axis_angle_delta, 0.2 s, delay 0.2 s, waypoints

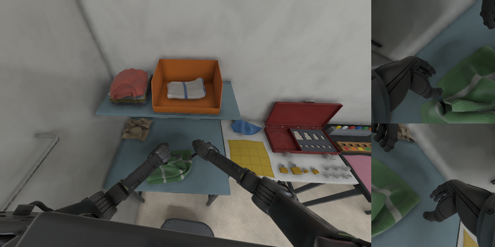R 534 -2 864, 5 1 -100, 94 34 5, 37, tips 13 15 105, 18 64 106, 3 64 105, -11 64 102, -24 66 92. L 496 168 862, 2 1 -100, -97 -25 -2, 39, tips 13 -15 104, 18 -66 105, 3 -67 105, -11 -66 102, -23 -67 92. Base. Head 7 50. Camera 130 11 1605, 63 8 -77, 12 -99 0

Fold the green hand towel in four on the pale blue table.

right position: 1.2 3.7 -2.6; rotation: -0.34 0.92 0.21 3.2; gripper: 3.7; thumb: 0.0 -0.1 0.0; index: 0.0 0.0 0.0; middle: 0.0 0.0 0.0; ring: 0.0 0.0 0.0; little: 0.0 0.1 0.0
left position: 1.2 2.9 -2.5; rotation: -0.03 0.21 -0.98 5.1; gripper: 3.0; thumb: 0.1 -0.8 -0.1; index: 0.0 0.5 0.0; middle: 0.0 0.3 0.0; ring: 0.0 0.1 0.0; little: 0.0 0.0 0.0
base: 0.0 0.0 0.0
head: 0.0 -0.1
